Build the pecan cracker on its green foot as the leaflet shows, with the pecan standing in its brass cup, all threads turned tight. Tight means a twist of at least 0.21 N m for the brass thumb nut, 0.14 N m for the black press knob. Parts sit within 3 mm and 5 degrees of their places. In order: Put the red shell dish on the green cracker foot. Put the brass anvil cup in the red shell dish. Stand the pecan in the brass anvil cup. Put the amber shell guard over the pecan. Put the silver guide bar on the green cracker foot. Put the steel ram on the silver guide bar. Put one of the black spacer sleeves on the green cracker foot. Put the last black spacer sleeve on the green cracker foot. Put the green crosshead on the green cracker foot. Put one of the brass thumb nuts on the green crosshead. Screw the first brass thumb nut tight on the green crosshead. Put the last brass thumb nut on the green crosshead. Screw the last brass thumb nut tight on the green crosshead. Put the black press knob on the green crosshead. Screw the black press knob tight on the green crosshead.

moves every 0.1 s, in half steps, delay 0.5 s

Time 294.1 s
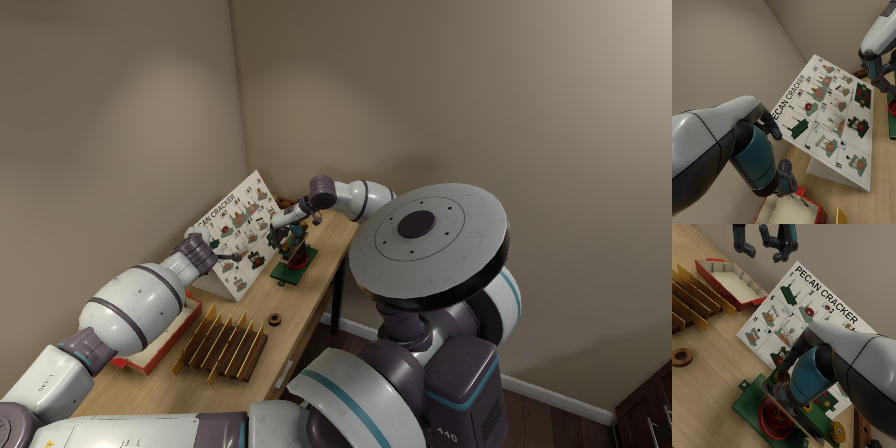C539 R468713483498600501401498511011t522536653i524580654m509556587e602695496 L410696445481594527532533411023t524472633i525411636m509446593e390651297

Rt493510499i507490499
Rt503513499i498489498
Rt511515498i492486496
Rt514510500
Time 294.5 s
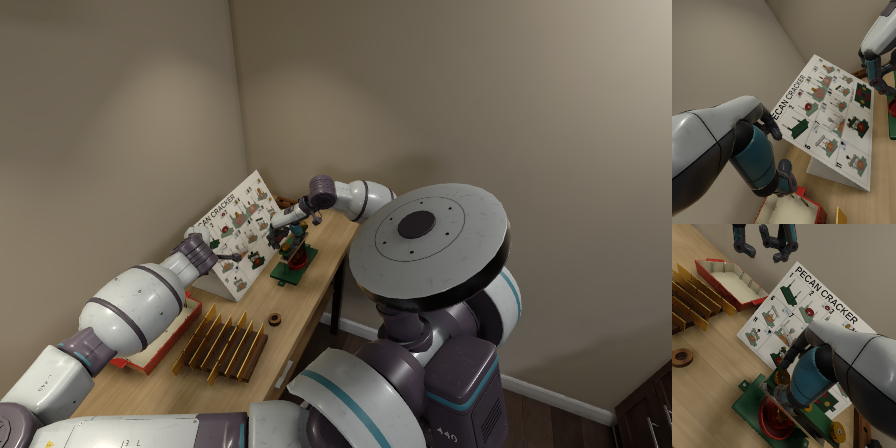C539 R468713483498600501401498511017t519533653i526584654m509556587e602695496 L410695445481594527532533411023t524472633i525411636m509446593e390651297

Rt513508499i494491497
Rt513508499i494491497
Rt513509498i493491496
Rt514510497i493491496
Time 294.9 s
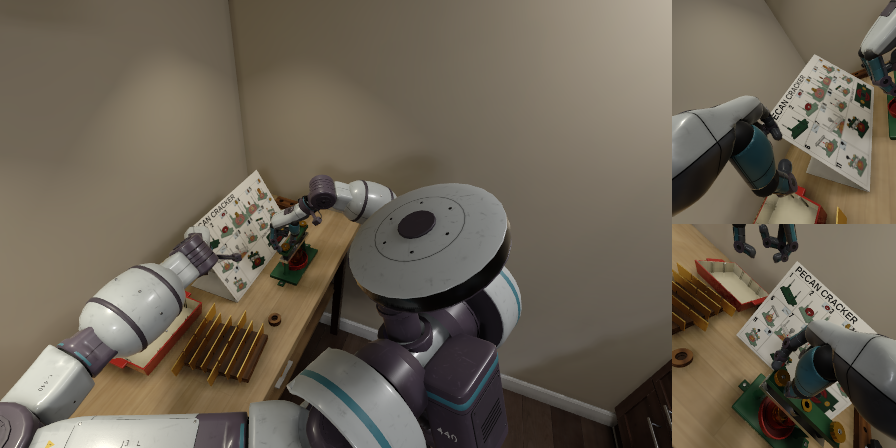C539 R468713483498600501401498511000t503543653i541572654m509556587e602695496 L410695445481594527532533411023t524472633i525411636m509446593e390651297

Rt515511496i493490495
Rt515513495i494489495
Rt514514495i494488495
Rt512515495i495487495
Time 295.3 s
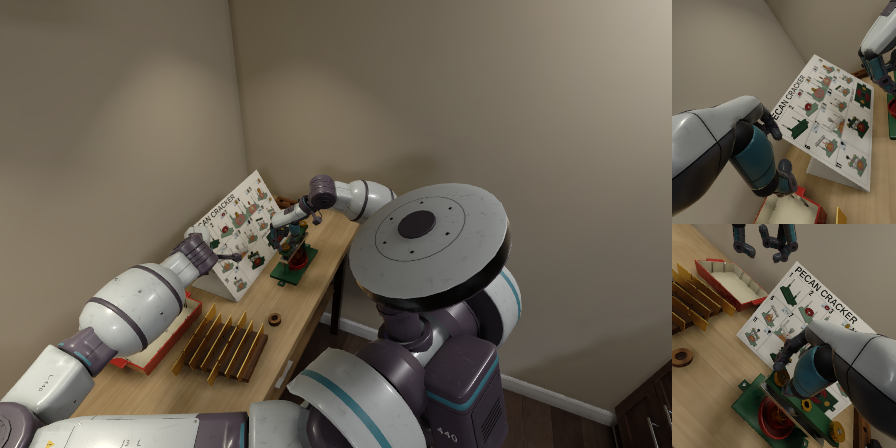C539 R468713483498600501401498511001t507543653i538572654m509556587e602695496 L410695445481594527532533411023t524472633i525411636m509446593e390651297

R500500498t505500500i496501500
Rt502498500i499503500
Rt500496500i500505500
Rt498497500i502503500
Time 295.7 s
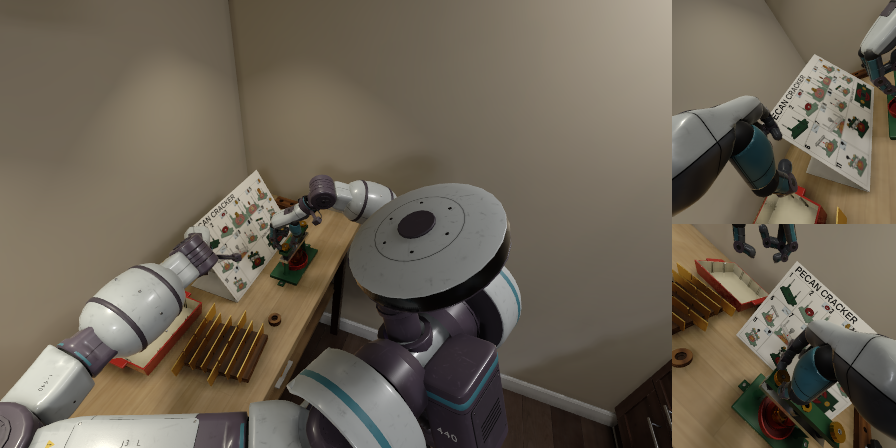C539 R468713483498600501401498511008t515538653i530578654m509556587e602695496 L410696445481594527532533411023t524472633i525411636m509446593e390651297

Rt491500500i508501500
Rt485505500i514496500
Rt483509500i516492500
Rt489510499i510491499
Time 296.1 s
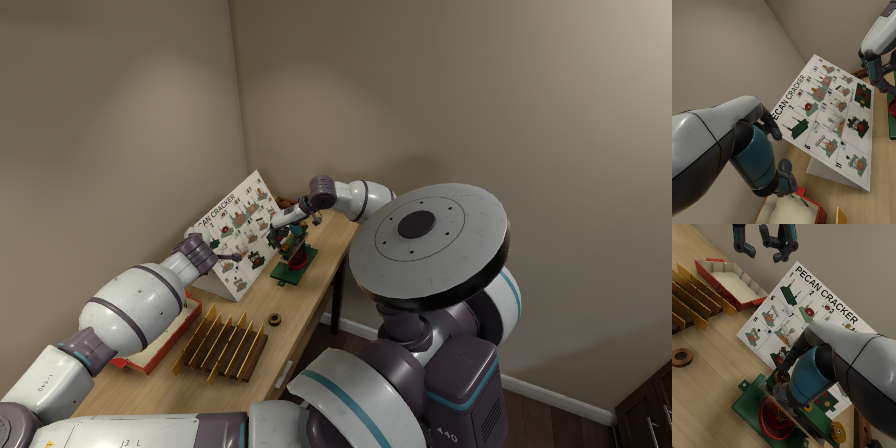C539 R468713483498600501401498511013t521535653i524581654m509556587e602695496 L410695445481594527532533411023t524472633i525411636m509446593e390651297

Rt500511499i502489499
Rt509513499i494487497
Rt512514498i492486496
Rt513509500i494491497
